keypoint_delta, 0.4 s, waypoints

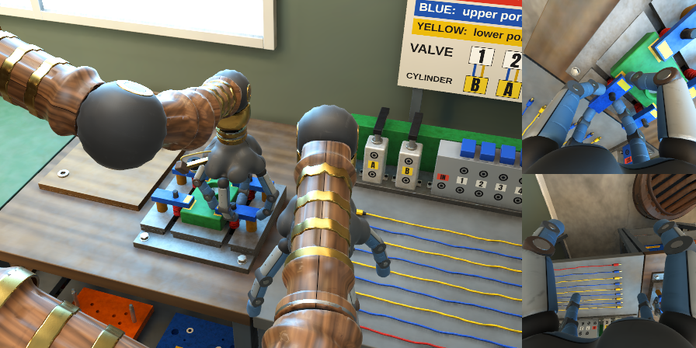R 72 730 659, 0 100 0, -34 0 94, 195, tips 0 -110 179, 109 0 179, 0 109 179, -109 0 179. L -76 862 1007, 0 100 -1, -94 0 34, 86, tips 0 53 179, 21 0 179, 0 -53 178, -22 0 178. Base. Camera 952, -2 61 79, 100 3 0

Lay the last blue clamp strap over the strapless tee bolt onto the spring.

R500500500500500500500500500 L499501501514501495486501505t500485496i479500488m500523493r520500489 B500500500
